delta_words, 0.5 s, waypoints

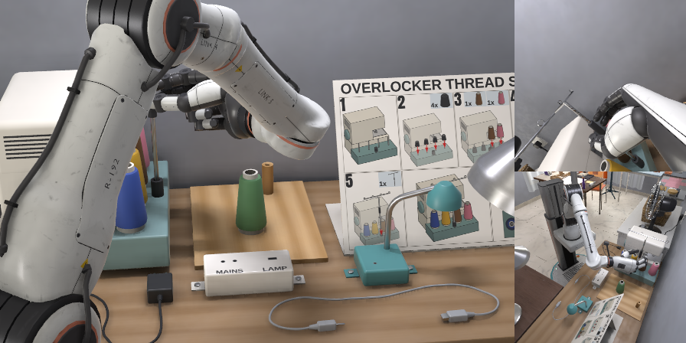R -177 501 1363, -97 15 18, 18 0 98, 29, tips 24 41 176, 33 92 178, 8 92 178, -14 60 83, -31 57 75. Base. Camera 746, -1 43 90, 100 1 0

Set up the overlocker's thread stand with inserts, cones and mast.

R right 49 up 16 near 31 open 12t498494500i500506500m500505500r500498509l501499507 B500500500
